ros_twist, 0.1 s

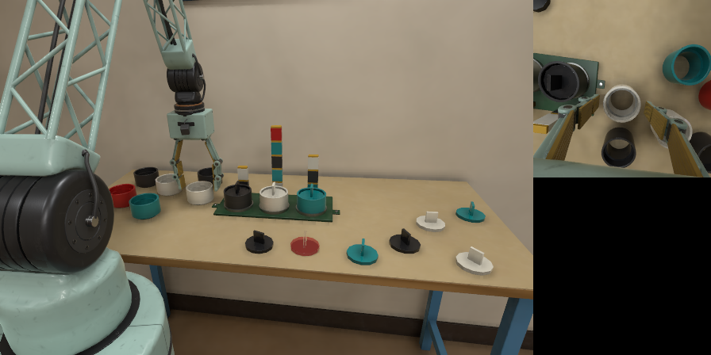R 627 -112 842, 0 0 -100, 23 97 0, 110. Base. Camera -392 -301 1289, 92 -3 -39, -5 -100 -3

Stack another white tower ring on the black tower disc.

twist: {linear: {x: 0.000, y: 0.002, z: -0.023}, angular: {x: -0.01, y: -0.03, z: 0.00}}
gripper: {position: 0.070}
cmd_vel: {linear: {x: 0.000, y: 0.000}, angular: {z: 0.00}}
